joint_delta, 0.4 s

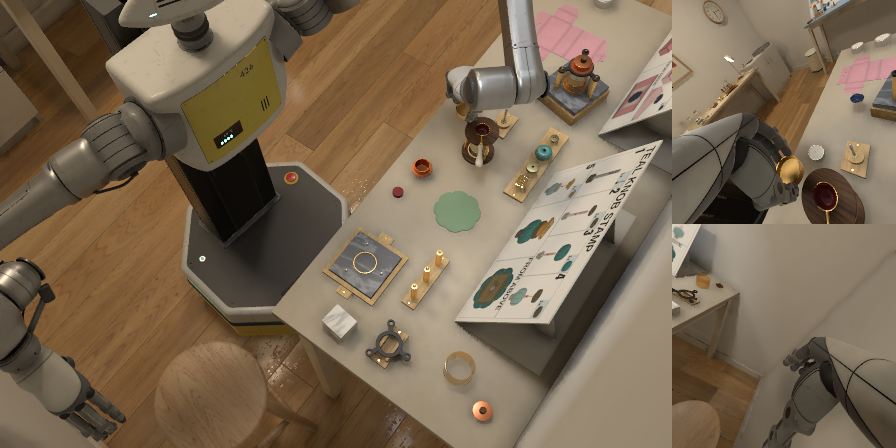R joints -29 78 62 130 89 -87 24, 384 -554 243, 0 0 -100, 100 0 0, 104, tips 9 -10 133, 25 112 135, 7 113 135, -11 113 131. L joints 103 78 -111 107 -67 104 11, 429 364 131, 0 1 -100, 86 -51 0, 37, tips 14 -24 134, 26 -77 135, 6 -77 135, -11 -46 60. Torso joints 606. Base. Camera 888 -371 1301, -36 26 -89, 71 70 -8

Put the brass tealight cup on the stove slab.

R500498500501499501499500 L484356525476587438637485t500489498i499506499m500505499r500500500 T501 B500500500
